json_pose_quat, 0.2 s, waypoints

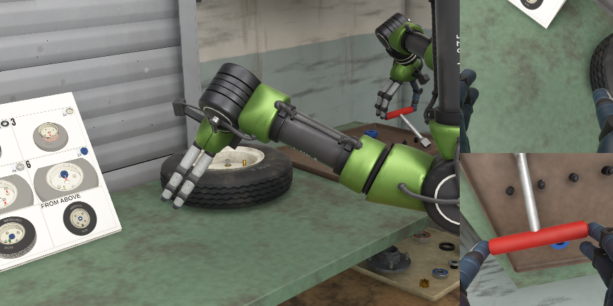R 641 -539 97, 20 -2 -98, 20 98 2, 104, tips 0 -61 145, 12 63 146, -12 57 147. L 499 296 152, 58 10 -81, 43 -88 20, 126, tips 0 75 146, 12 -74 146, -12 -74 146. Base. Camera -339 933 505, 72 -63 -29, -66 -75 -4
{"right": {"position": [0.641, -0.539, 0.097], "rotation": [0.103, 0.101, 0.990, 0.000], "gripper": 0.104, "thumb": [0.000, -0.061, 0.145], "index": [0.012, 0.063, 0.146], "middle": [-0.012, 0.057, 0.147]}, "left": {"position": [0.499, 0.296, 0.152], "rotation": [0.028, 0.920, 0.244, 0.306], "gripper": 0.126, "thumb": [0.000, 0.075, 0.146], "index": [0.012, -0.074, 0.146], "middle": [-0.012, -0.074, 0.146]}, "base": [0.000, 0.000, 0.000]}

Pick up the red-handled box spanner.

{"right": {"position": [0.623, -0.537, 0.129], "rotation": [0.044, 0.102, 0.994, 0.000], "gripper": 0.089, "thumb": [0.000, -0.057, 0.146], "index": [0.012, 0.057, 0.147], "middle": [-0.012, 0.058, 0.147]}, "left": {"position": [0.500, 0.296, 0.152], "rotation": [0.029, 0.920, 0.245, 0.306], "thumb": [0.000, 0.074, 0.146], "middle": [-0.012, -0.073, 0.147]}}
